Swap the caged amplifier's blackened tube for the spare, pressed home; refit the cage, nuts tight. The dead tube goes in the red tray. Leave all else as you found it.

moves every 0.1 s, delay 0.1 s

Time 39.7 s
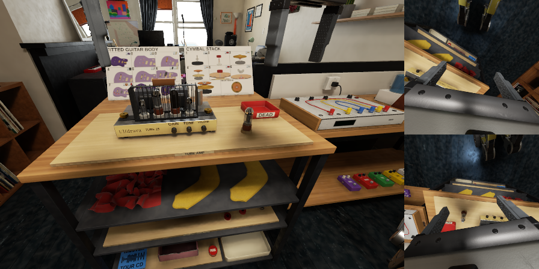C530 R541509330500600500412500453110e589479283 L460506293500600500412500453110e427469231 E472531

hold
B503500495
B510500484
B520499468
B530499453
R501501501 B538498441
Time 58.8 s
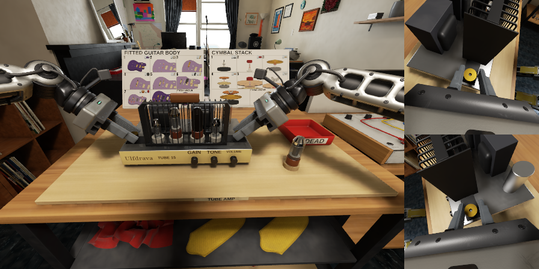C530 R524557350430571511517501599031e602524285 L454556347570570513517501401032e385515275 E503530

R508500492 L493501505
R486499496 L512500509
R473500502 L526500507e512492513
R477500506 L522500500e507492506
R493500508 L507500493
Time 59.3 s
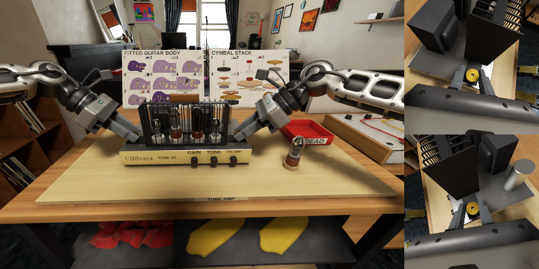C530 R522556350431571513518500598030e603525284 L457556349570571512516500401031e387515277 E503530

R514500504 L487500490
R527500498 L474500492
R523500494 L478501498
R507500492 L492501504
R485500496 L512500509
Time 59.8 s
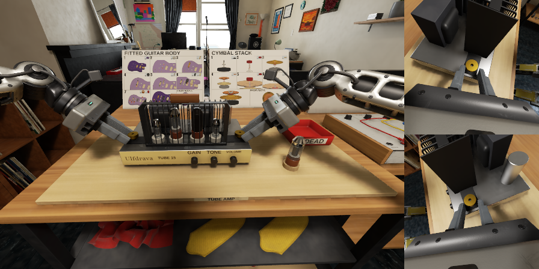C530 R528557349430571512517500599029e605526283 L450556347570571512517501401030e384516274 E503530

R473500502 L526500507
R477498503 L522498503
R492497503 L507497498
R505497501 L495497496
R511498499 L489498496
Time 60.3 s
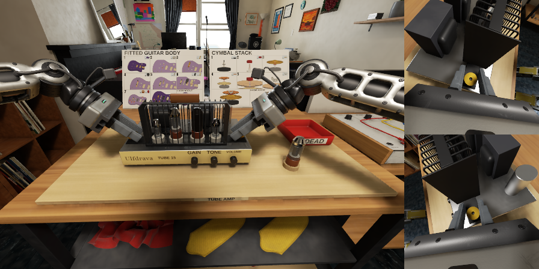C530 R521556350431571512517500598029e602525286 L457556348570571512516501401030e387514278 E503530

R509500499 L491500498
hold
hold
R500500500500500500471 L500500500500500500470
hold
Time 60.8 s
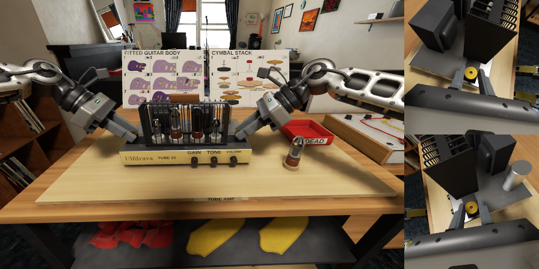C530 R524556350430571512517500598028e603525284 L454555348570571512517501401028e385515276 E503530

hold
hold
L500500499500499500500e500496498
R500499500500495500500e496498503 L500499500500495500500
R500499499500489500500e492499506 L500499500500490500500
R500498499500487500500 L500498500500487499500
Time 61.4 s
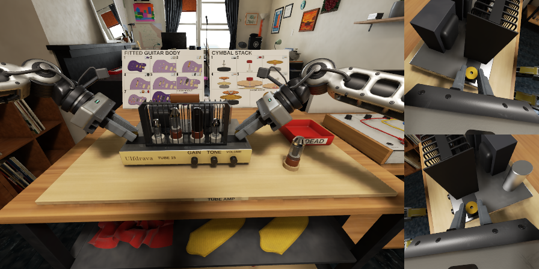C530 R524556350430571510515500599026e603525285 L454555348569571515520501402025e385514275 E503530

R500498499500487500500 L500498500500487499500
R500498499500487500500 L500498500499487500500e493503490
R500499499500487500500 L500498500499488500500
R500499499500492500500 L500498500500492500500
hold
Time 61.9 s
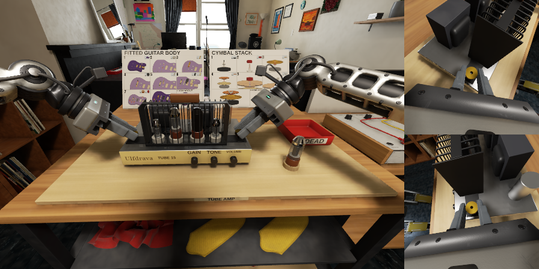C530 R524555349430571493490500600026e596526290 L454555348564570530542500409025e382514270 E503530

R500500500
hold
R500499500 L500499500
R500494500 L500494500
R500489501500501500500 L500489501
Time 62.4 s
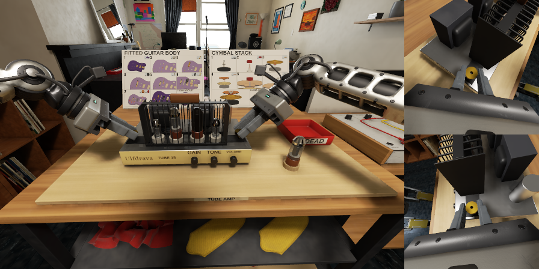C530 R524554349430571491488500599026e595526290 L454554348563570532545500410025e382514269 E503530

R499488508500504500500 L500489508500501500500
R499492516500509500500 L500492516500503500500
R499498521500512500500 L500498524500505500500
R498501522500513500500 L500502526500505500500
R498506522500512500500 L500508522500504500500
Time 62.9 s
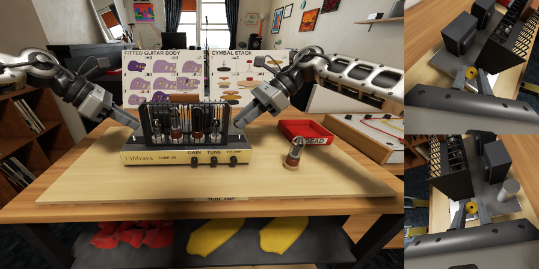C530 R524550356429571501502501600026e593524291 L454550356565571528540500408025e385513274 E503530

R499510518501510500500 L500511515
R500514511501506500500 L500513507501501500500
R500514505500503500500 L500512502
R500511501 L500509500
R500506500500500500513 L500505500500500500513
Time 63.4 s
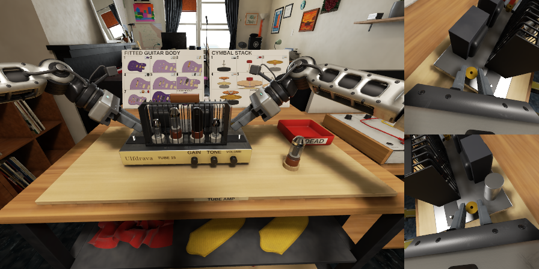C530 R523556363430571510514500599026e592526292 L454556361566570527537501407025e389515281 E503530

L500502500
hold
hold
R500498500 L500497500
R501485499 L500482499
R503470496500501500503 L500464498500502500500e504485498
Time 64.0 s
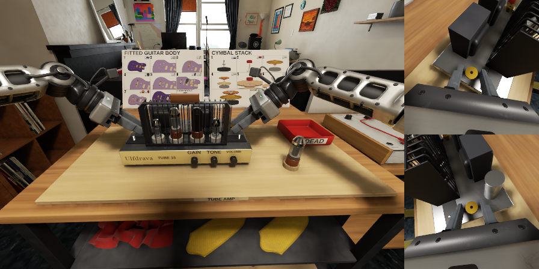C530 R523557363430571510514500599039e592526292 L454557361566570526537501407038e389516281 E503530

R511462489500503500500 L499452494500505500500e507481499
R519463483500505500500 L499448491500508500500e508482500
R526467477500507500500 L499447488500509500500
R527472475500507500500 L502447487500510500500
R524479478500506500500 L514454487499511500500
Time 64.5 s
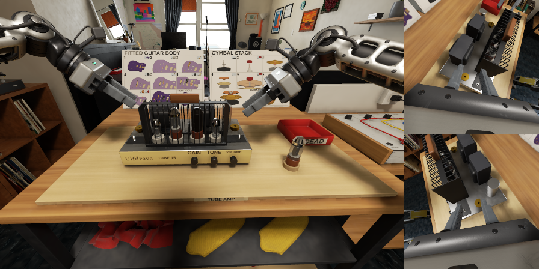C530 R529541357431571514519500598042e600518285 L454536358568570521529501404038e392507280 E503530

R519485483500504500500e517492481 L529464487499511500500
R511492491500502500500 L543482489500509500500
R503497497 L551495491501507500500e520489510
R499500500499500500500 L554503492500506500500
L553505492500505500500
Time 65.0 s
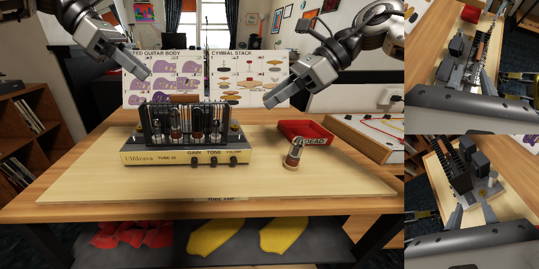C530 R539533348432571520528500596042e608516277 L471518351571571507510501400038e402500285 E503530

R500500500 L544510493500504500500
L532514495500503500500
L516511498
L505504500500501499500
L500500500
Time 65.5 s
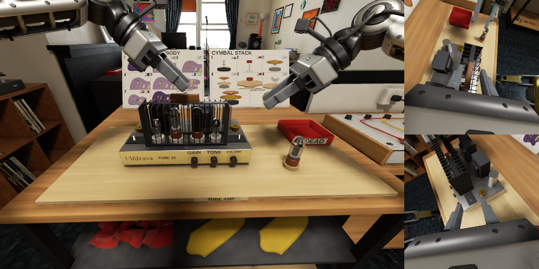C530 R538533348432571519528500596042e608515277 L491522348570571502503500400038e410499290 E503530

L499500500500500500500
L500501500500500500493
L500507500
L500514500
L500516501500500501500
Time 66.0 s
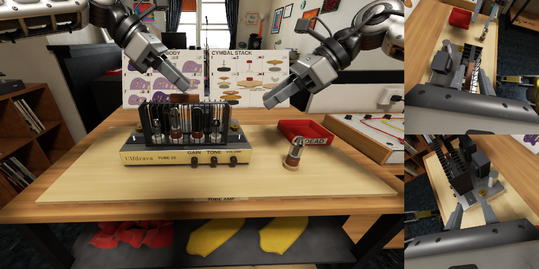C530 R539533348432571519528500596042e608515277 L491523348571570502502501400031e410500290 E503530

L500513501500500501493e499501500
L500509500
L500504500
hold
hold
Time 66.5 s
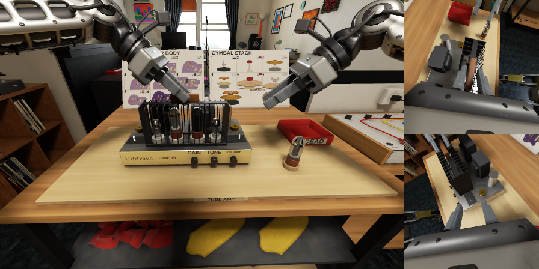C530 R539533348432571519528500596042e608515277 L491529348570571502502500400024e409501291 E503530

L500500500500500500476
hold
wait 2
L500496500
L500487500
L500474500
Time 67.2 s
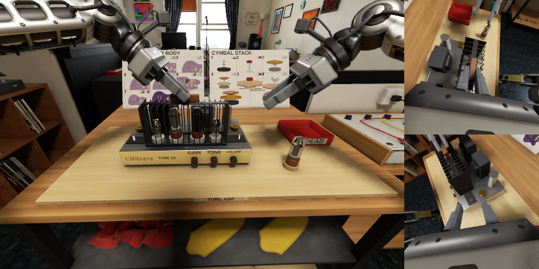C530 R539533348432571519528500596042e608516277 L491529348570571502502500400014e409501291 E503530

L501462499
L499453499500499500500
L496447499e518480495
L484454496500496499500
L466472491501492499500
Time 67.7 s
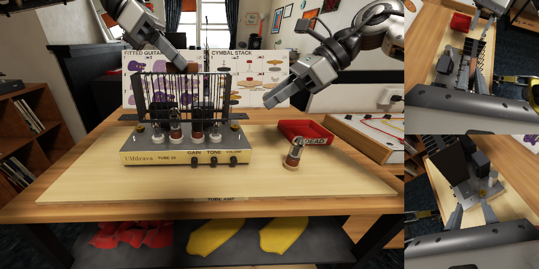C530 R539533348432571519528500596042e608515277 L490509348570571502503500400014e416494289 E503530

R491499500500499500500 L450488487500489499500
R477497500500496500500 L445496485500488500500
R465496500500493500500 L446499485500488500500e460506467
R457496500500491500500 L446500486500488500500e464508467
R454495500501490500500 L445499486500488500500e467512469
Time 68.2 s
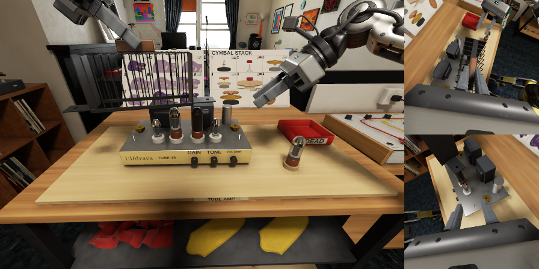C530 R530532348431571515522501597042e603514281 L466501342569571516522501403014e398493275 E503530

R453495500501490500500 L445499485500487500500e470515470
R453495500500491500500 L450500486500488500500e476515473
R453495500500491500500 L458500489500491500500e483512480
R458499500500491501500 L472499493499494500500
R468505500500493501500 L488499497
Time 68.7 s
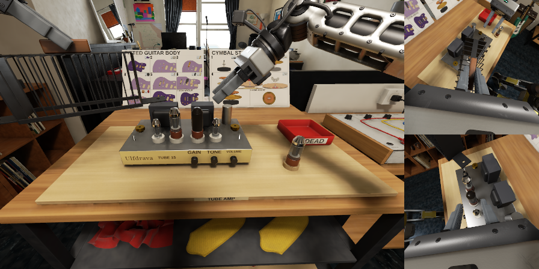C530 R507529349430571504506500600042e585511292 L441501335564571530542501409014e383501260 E503530

R481508500500496500500
R492504500 L501499500
hold
hold
hold
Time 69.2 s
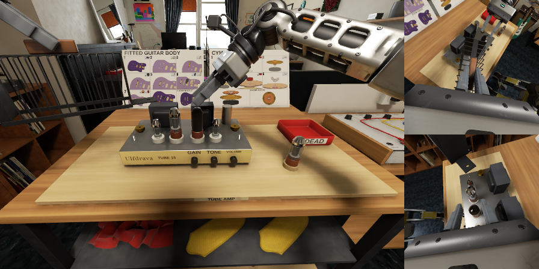C530 R495531349430571498497500600042e577512296 L436501334563571531545500411014e382502259 E503530

R500500500
R500502500
R500512500
R500523500
R500527500501500501500
R500524500501500501495
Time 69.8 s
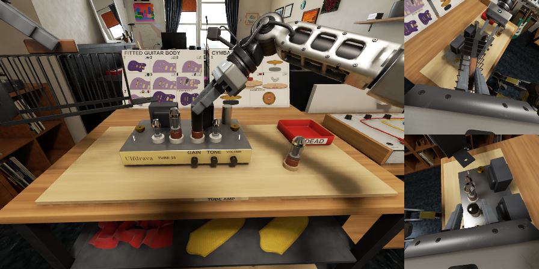C530 R495536349430571498497500600042e579515296 L436501334563571531545500411014e382502259 E503530

R500515500
R500507500
hold
hold
R500500500500500500463
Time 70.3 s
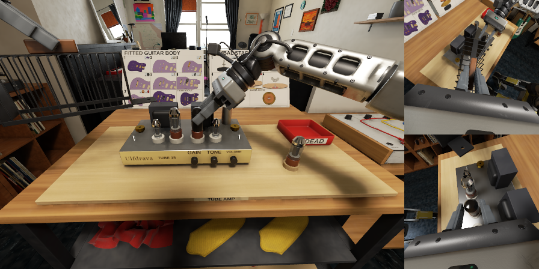C530 R495543349429570499497499600037e581519296 L436501334563571531545500411014e382502259 E503530

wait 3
R500499500
R500497500
R501494500
R501490500
R501487500
R501489499
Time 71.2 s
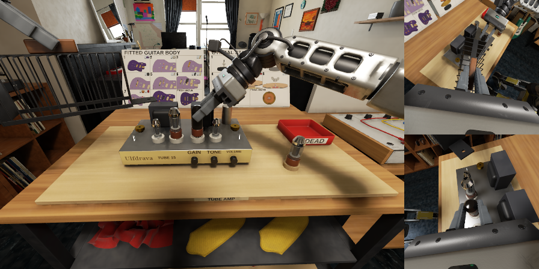C530 R495541349429570499497499600027e581518296 L436501334563571531545500411014e382502259 E503530

R500493500
R500490500
R500488499
R500492499
hold
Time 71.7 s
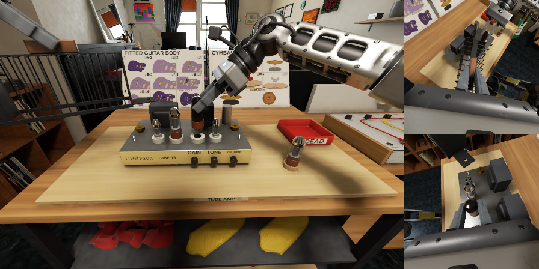C530 R495535349429570499497499600027e579515296 L436501334563571531545500411014e382502259 E503530

hold
R500484500504496496500
R502468500508492492500
R507463501510490490500
R514471503511490490500
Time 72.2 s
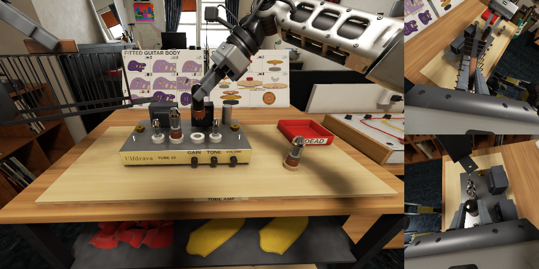C530 R496529349433574499491494599027e575510296 L436501334563571531545500411014e382502259 E503530

R524483506511490490500e492482494
R531494507511489490500e500487494
R536499508511489489500
R537501509512489489500
R536500509512489489500
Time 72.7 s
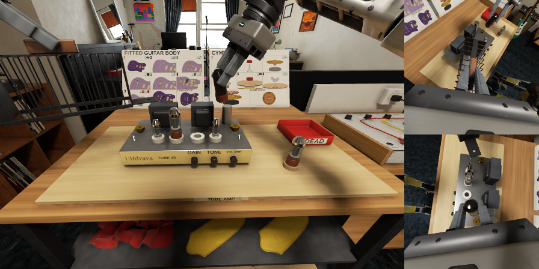C530 R511520352450587504467477591027e571502293 L436501334563571531545500411014e382502259 E503530

R535501508511489489500
R536500509511489489500
R536500509511489490500
R536501509511490490500
R535503509512490489500
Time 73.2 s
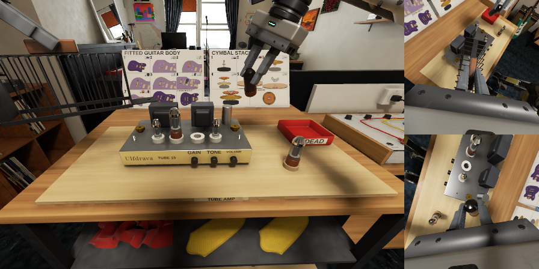C530 R530521357466593514444468576027e577500290 L436501334563571531545500411014e382502259 E503530

R535505509512489489500
R535508509511489489500
R535511510511489490500
R535513510511489490500
R535516509511490489500
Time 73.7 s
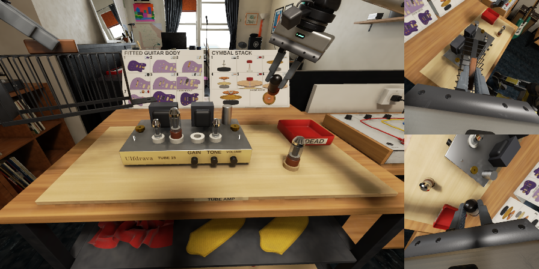C530 R549525362480594529424466555027e587502286 L436501334563571531545500411014e382502259 E503530

R534519509511490489500
R534522509511489490500
R534524510512489490500e526513486
R534526510512489490500e525513485
R533526509511490489500
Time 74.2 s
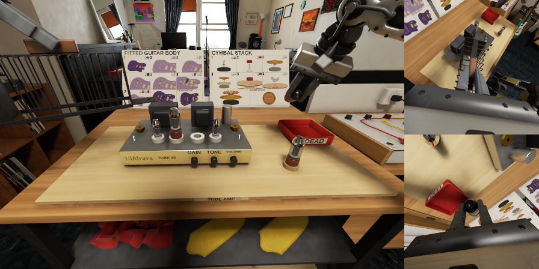C530 R568536367491588546409474532027e601508280 L436501334563571531545500411014e382502259 E503530

R533526509511490489500
R532527509511489490500
R530530509511489490500
R526534508512489490500
R517539506511490490500
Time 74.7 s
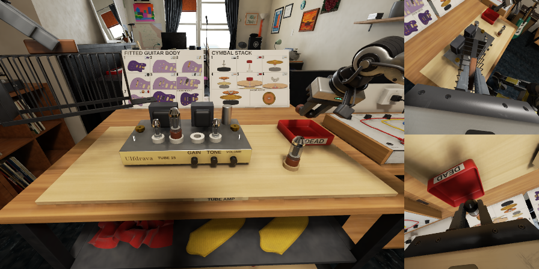C530 R584552372496578562401489509027e612518273 L436501334563571531545500411014e382502259 E503530

R510541504510491491500
R504535502506494494500
R502525500503497497500
R500513500
R500506500500500500515
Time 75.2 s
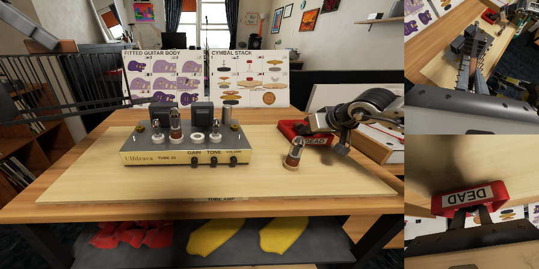C530 R588570373497571571400500496027e618527268 L436501334563571531545500411014e382502259 E503530

hold
R500500500
hold
R500496499
R500482496
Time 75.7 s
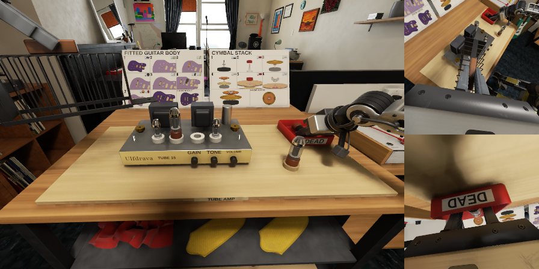C530 R588570374497571571400500496042e618527268 L436501334563571531545500411014e382502259 E503530

R499467492500500500506
R495458486499500500500e502483492
R490458480496500500500
R479467472492500500500
R471478465489501500500
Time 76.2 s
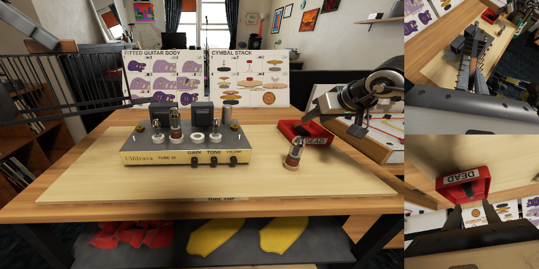C530 R586554368497572569400500496048e618521265 L436501334563571531545500411014e382502259 E503530

R466484462488501500500
R465486461488500499500
R464487461487500499500
R465490462487500500500
R471502469490500500500e492488505
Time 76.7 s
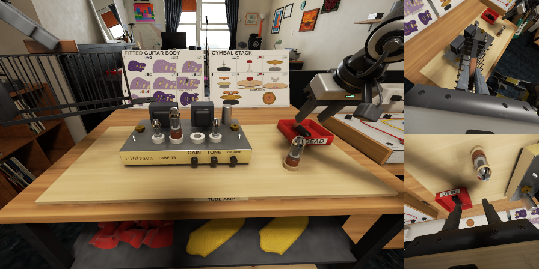C530 R567543346498586551400500497048e616513266 L436501334563571531545500411014e382502259 E503530

R479512477493501500500
R489512488
R497505496498500500500
hold
hold
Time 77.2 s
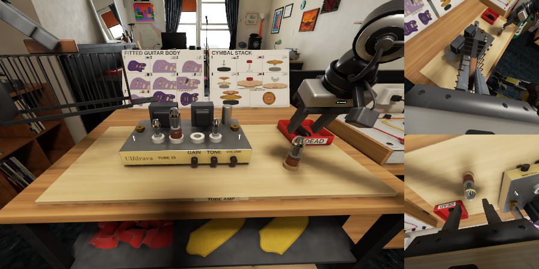C530 R560546338499590543400500498048e613510267 L436501334563571531545500411014e382502259 E503530

R499515500500500500496
R499530500499500500500
R501535500
R501530500500500501493
R500520500
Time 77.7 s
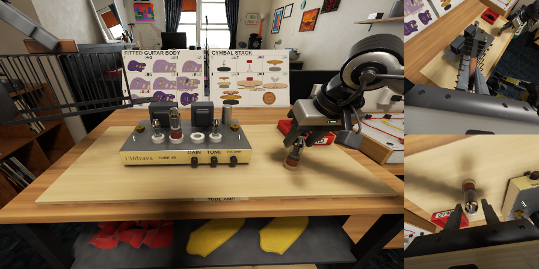C530 R560556338499591542400500498044e614514268 L436501334563571531545500411014e382502259 E503530

R500508500
R500501500
hold
R500500500500500500463
hold
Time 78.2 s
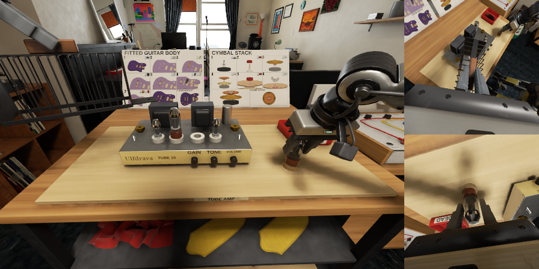C530 R560562338498591542400499497037e615516268 L436501334563571531545500411014e382502259 E503530

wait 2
R500494500
R500483500
R499469500e496486499
R497458499e493481500
R487457499e488479505
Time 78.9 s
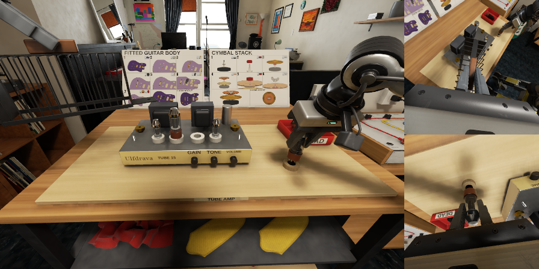C530 R559555338498591542400499497028e614513268 L436501334563571531545500411014e382502259 E503530

R472465498e480479513
R458477497e474479518
R450490496
R448498496
R447500496
